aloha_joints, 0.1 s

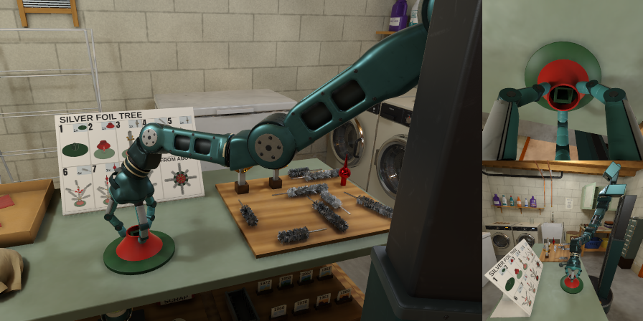R joints -73 42 49 20 -56 148, 219 564 61, 0 -1 -100, 16 -99 1, 48, tips 0 -31 152, 29 17 152, -28 16 152. Torso joints 717. Base. Camera -461 260 526, 93 8 -37, 8 -100 1
[-1.274, 0.740, 0.850, 0.351, -0.981, 2.581, 0.32, 0.000, -0.031, 0.152, 0.029, 0.017, 0.152, -0.028, 0.016, 0.152, 0.717, 0.000, 0.000, 0.000]

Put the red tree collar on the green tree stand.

[-1.274, 0.743, 0.832, 0.354, -0.966, 2.574, 0.30, 0.000, -0.031, 0.152, 0.028, 0.016, 0.152, -0.027, 0.016, 0.152, 0.717, 0.000, 0.000, 0.000]
